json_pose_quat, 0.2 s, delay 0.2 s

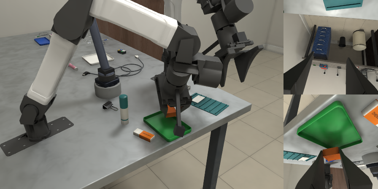R 310 4 46, -47 35 -81, -58 -82 -3, 35. L 397 174 123, 60 -23 -77, 35 94 -1, 72. Camera 684 -465 440, -64 60 -48, 69 72 -2
{"right": {"position": [0.310, 0.004, 0.046], "rotation": [0.104, -0.908, 0.285, 0.289], "gripper": 0.035}, "left": {"position": [0.397, 0.174, 0.123], "rotation": [0.335, 0.165, 0.925, -0.063], "gripper": 0.072}}

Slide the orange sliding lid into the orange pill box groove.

{"right": {"position": [0.325, -0.016, 0.037], "rotation": [0.105, -0.909, 0.279, 0.290], "gripper": 0.024}}
